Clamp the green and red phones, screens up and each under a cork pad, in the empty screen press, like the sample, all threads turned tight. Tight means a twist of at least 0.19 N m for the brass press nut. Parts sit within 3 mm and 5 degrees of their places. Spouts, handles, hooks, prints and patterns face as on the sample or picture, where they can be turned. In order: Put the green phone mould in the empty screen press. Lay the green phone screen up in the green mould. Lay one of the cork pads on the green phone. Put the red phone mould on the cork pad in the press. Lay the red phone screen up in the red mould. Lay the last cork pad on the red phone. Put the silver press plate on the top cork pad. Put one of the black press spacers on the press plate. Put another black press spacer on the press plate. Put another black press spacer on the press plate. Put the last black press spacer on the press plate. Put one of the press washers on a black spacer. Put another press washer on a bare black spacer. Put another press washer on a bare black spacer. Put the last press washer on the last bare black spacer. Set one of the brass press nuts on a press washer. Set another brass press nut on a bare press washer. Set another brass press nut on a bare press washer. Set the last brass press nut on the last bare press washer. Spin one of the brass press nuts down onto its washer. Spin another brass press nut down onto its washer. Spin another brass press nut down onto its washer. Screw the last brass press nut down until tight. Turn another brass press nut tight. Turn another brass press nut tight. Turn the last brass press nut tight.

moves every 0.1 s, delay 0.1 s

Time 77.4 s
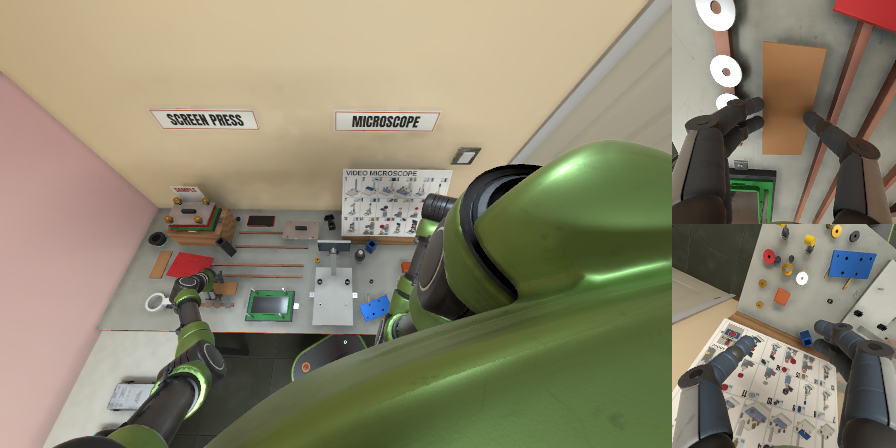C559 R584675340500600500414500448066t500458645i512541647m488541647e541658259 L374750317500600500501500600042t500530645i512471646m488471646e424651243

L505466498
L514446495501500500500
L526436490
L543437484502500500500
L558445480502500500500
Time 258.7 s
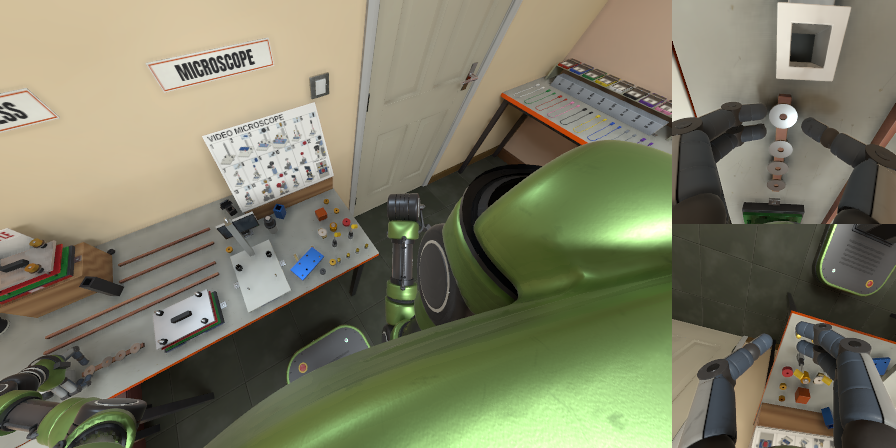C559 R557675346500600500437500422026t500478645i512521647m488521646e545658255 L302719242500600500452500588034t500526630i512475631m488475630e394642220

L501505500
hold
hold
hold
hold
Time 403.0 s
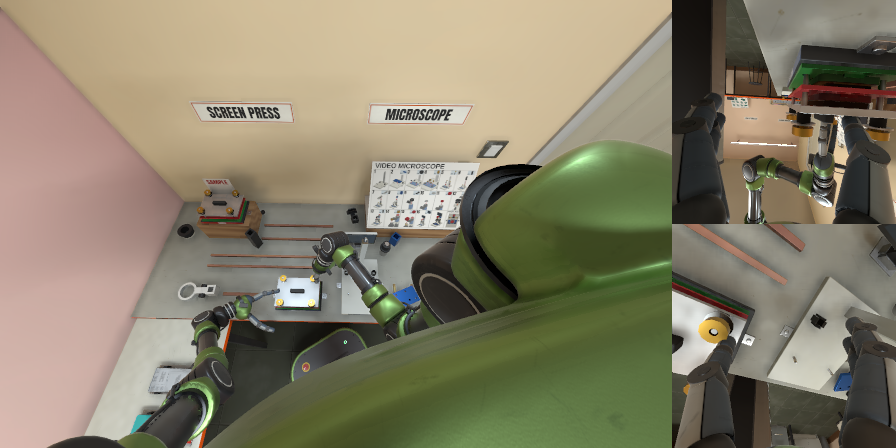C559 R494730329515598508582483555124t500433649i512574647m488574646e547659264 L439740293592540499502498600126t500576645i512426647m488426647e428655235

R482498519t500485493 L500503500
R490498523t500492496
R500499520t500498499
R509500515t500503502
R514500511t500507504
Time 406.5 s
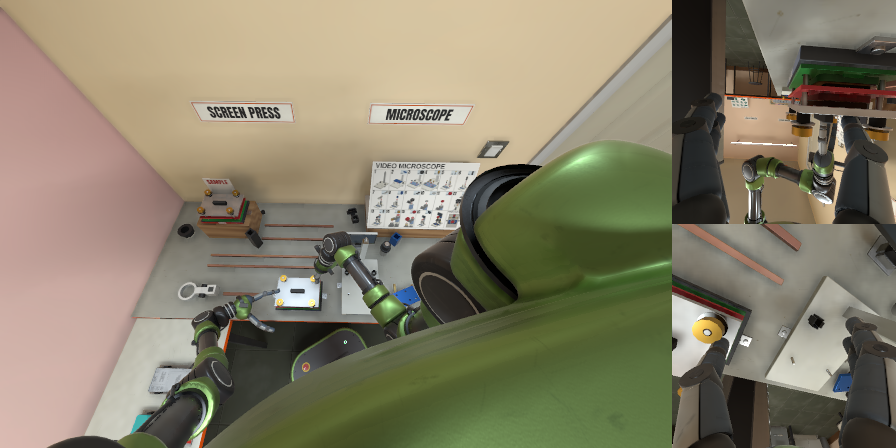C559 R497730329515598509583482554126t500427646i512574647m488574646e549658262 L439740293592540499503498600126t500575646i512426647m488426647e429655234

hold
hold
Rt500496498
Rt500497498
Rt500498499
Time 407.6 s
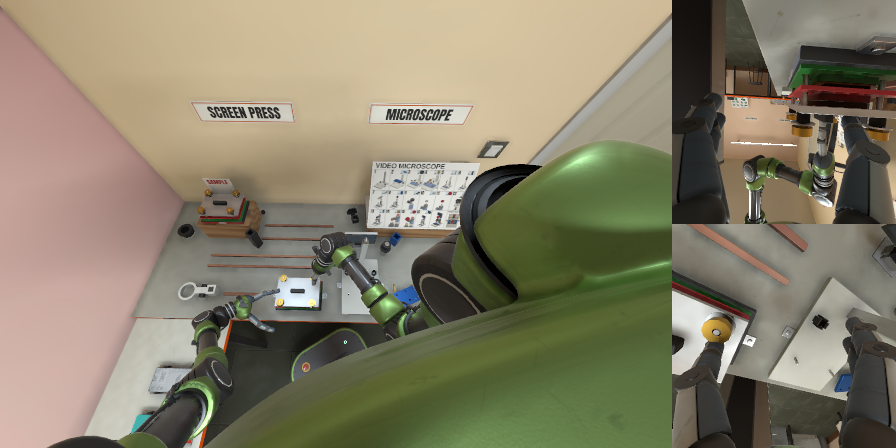C559 R493730329515598509582482554126t500420643i512574647m488574646e547659265 L439740293592540498503498600126t500575645i512426647m488426647e429655235

R491499518t500504502
R499499519t500506503
R506500517t500507503
R513500514t500508504
R518500508t500509504
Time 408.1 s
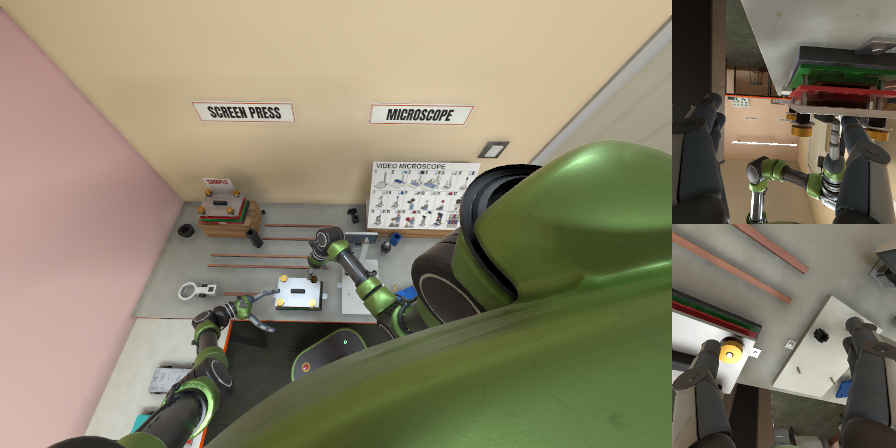C559 R491730336514599509583483553126t500419643i512574647m488574646e545659269 L440740293592540498503498600126t500575645i512426647m488426647e429655234

R521500500t500510505 Lt500501500
R521500491t500509504
R516500483 Lt500501500
R509500478 L501501498
R499500479t500498499
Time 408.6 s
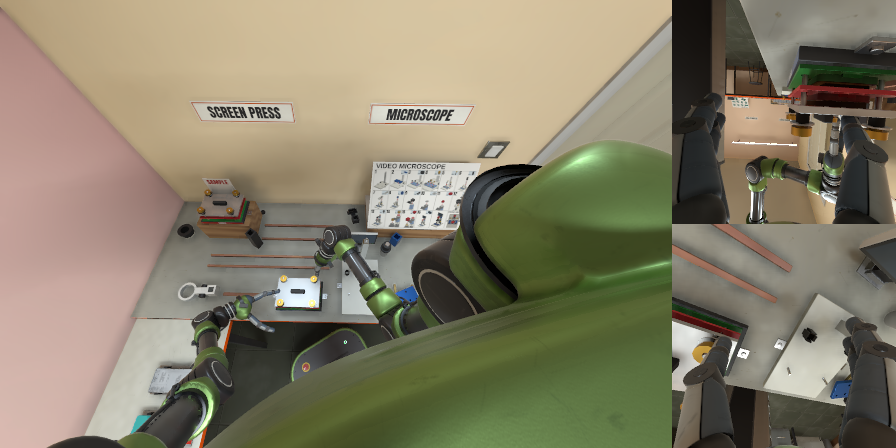C559 R497730335514599509584483552126t500431648i512574647m488574646e547659264 L439740293592540499503497600126t500575646i512426647m488426647e429655234

R491500482t500496499
R485500488t500492497
R481500495t500488496
R479500503t500484494 L500502499
R479499512t500483493
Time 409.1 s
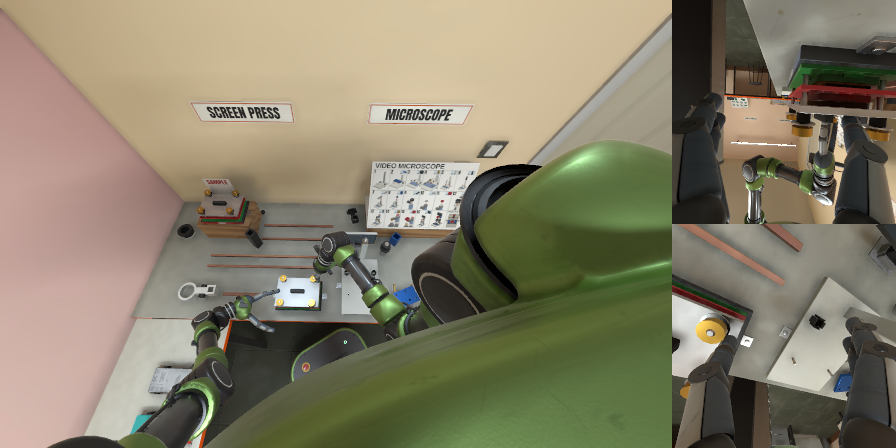C559 R495730329515598509582483554121t500436650i512574647m488574646e548659263 L439740293592540499502498600126t500575646i512426647m488426647e429655234

R482498519t500483492
R487498526t500487494 L500503501
R499500523t500497498 L500503501
R509501517t500501501 Lt500498500
R515500510t500507503 L501502499
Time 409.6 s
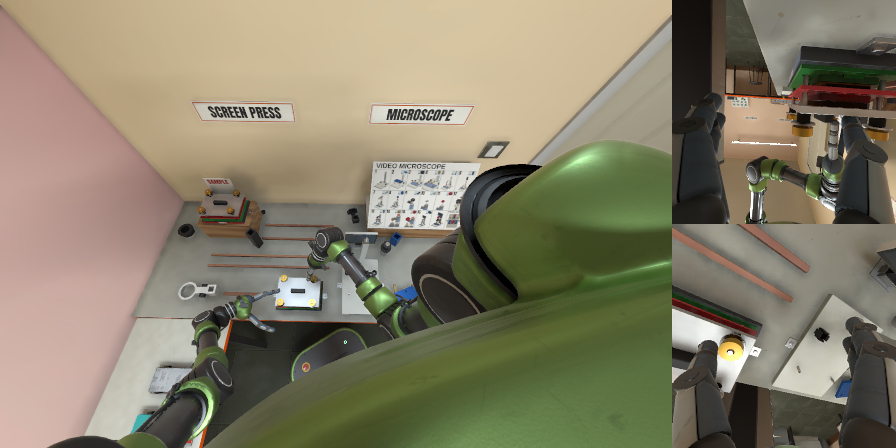C559 R491730334515598509583483554126t500416641i512574647m488574646e545659268 L440740293592540498503498600126t500575646i512426647m488426647e430655234

R519499503t500509504 L501501498t500501499
R520500495t500510505 L501500498
R519500487t500511505
R514501479t500508504 L501501499
R507502474 Lt500501500
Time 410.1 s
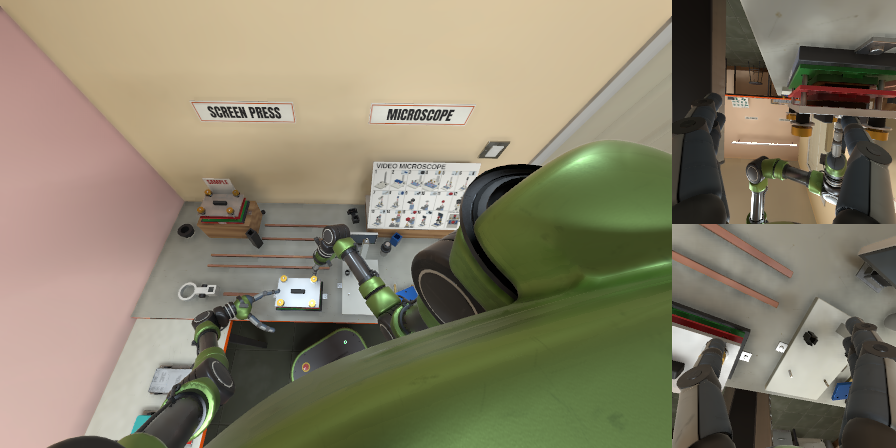C559 R497730336514599510585483551126t500428647i512574647m488574646e547659264 L440740292592540498503498600126t500574645i512426647m488426647e430655233

R496501477t500499500
R488500483t500496498
R482500491t500492497
R479500496t500487495 L500502500
R477500496t500481493
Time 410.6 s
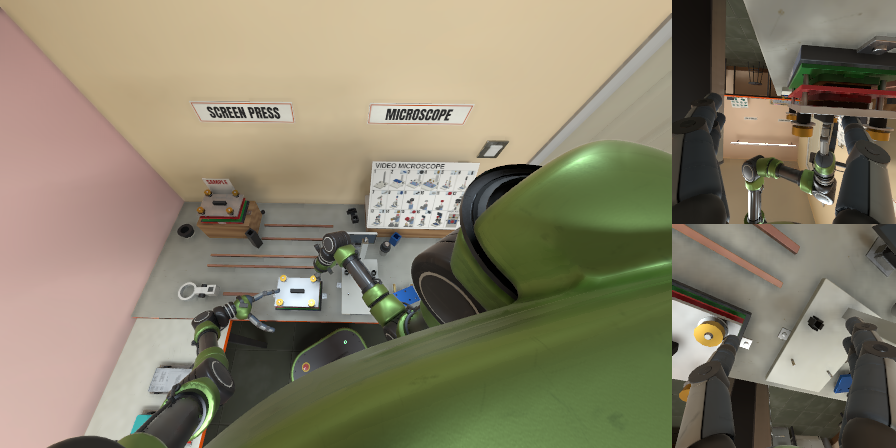C559 R495730330515598509583482553115t500442651i512574647m488574646e548659263 L439740293592540499502498600126t500575645i512426647m488426647e429655234

R475497496t500475491
R476488498t500469489
R478481501t500463486 L499503499
R480481503t500459483 Lt500500501
Rt500480489
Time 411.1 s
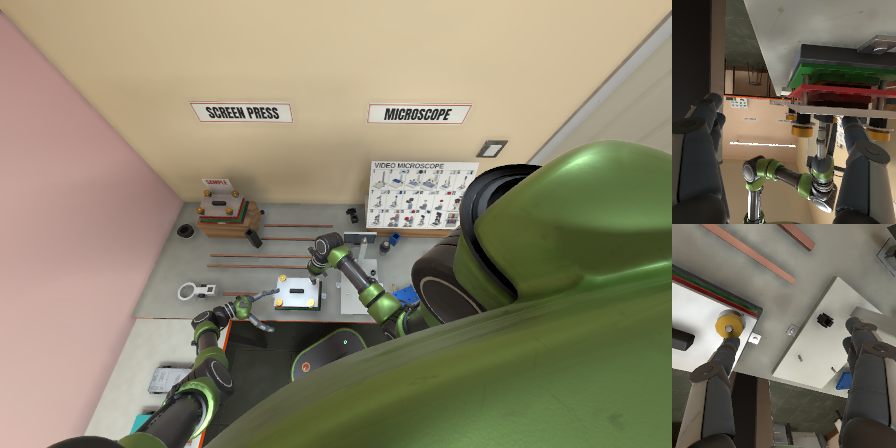C559 R489728328515598509582482555126t500429647i512574647m488574646e546659265 L438740293591540499502498600126t500576645i512426647m488426647e428655234

Rt500505503 Lt500499501
Rt500514508
Rt500514508 L501501499
hold
Lt500499499
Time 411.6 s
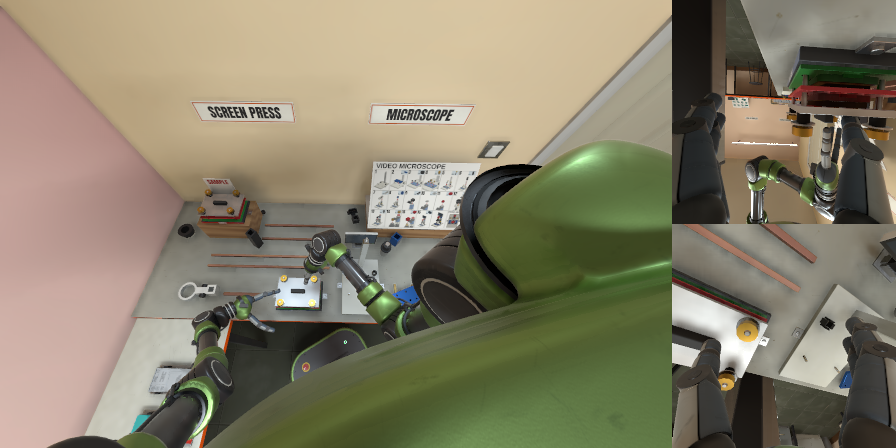C559 R488725328515598509583483553126t500421644i512574647m488574646e547659265 L439740293592540498503497600126t500575646i512426647m488426647e429655234

L500501499
hold
hold
R495498496498491501500t500506500i500494500m500494500 L500502499
R490497493495481502500t500512500i500488500m500488500
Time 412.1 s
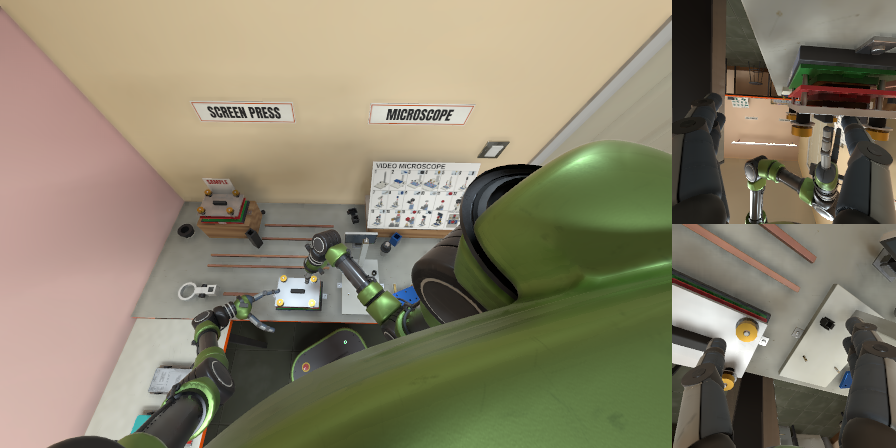C559 R488725328515599509583483553126t500424646i512574647m488574646e548659265 L440740293592540498503498600126t500575645i512426647m488426647e429655234

R484496490493469503500i500489500m500488500 L500502499
R482497489491461505500t500510499i500490499m500489499 Lt500500501
R482501489491456506500t500510500i500490500m500489500
R483505490492456507500t500511500i500489500m500488500
R487510491493461506500t500512500i500488500m500488500
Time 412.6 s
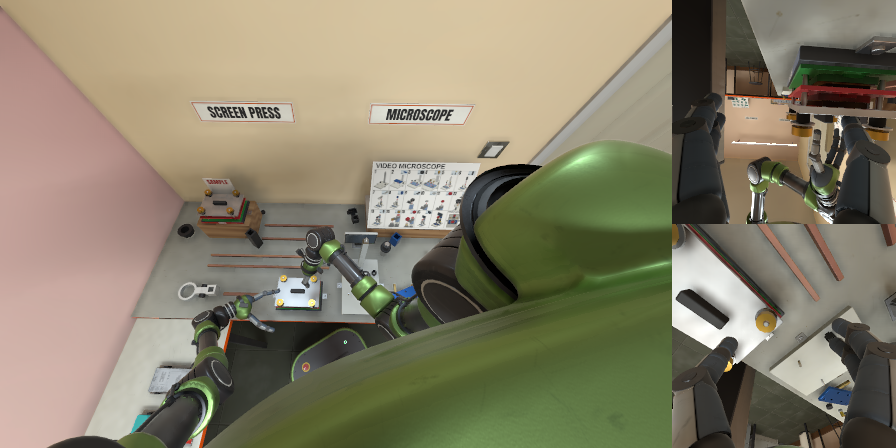C559 R482725325507600505557491581101t500440646i512558647m488557646e543659270 L439740293592540498503498600126t500575646i512426647m488426647e429655234

R491512494495469505500t500511500i500489500m500488500
R495509496496480503500t500511500i500489500m500488500 L501501499
R498506498t500511500i500488500m500488500
R500502499t500511500i500488500m500488500
Rt500512500i500488500m500488500
